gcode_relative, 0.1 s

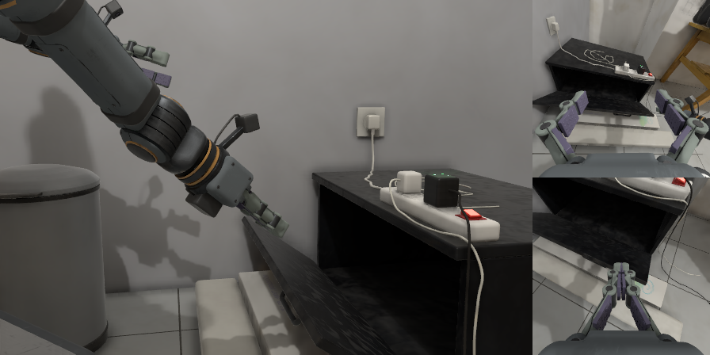R 486 -207 347, 73 -27 -63, -34 -94 1, 0. L 579 87 575, 60 -75 -28, -70 -66 28, 106. Camera -85 -574 527, 82 55 -16, 56 -83 0

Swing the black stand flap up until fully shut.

G4 P0
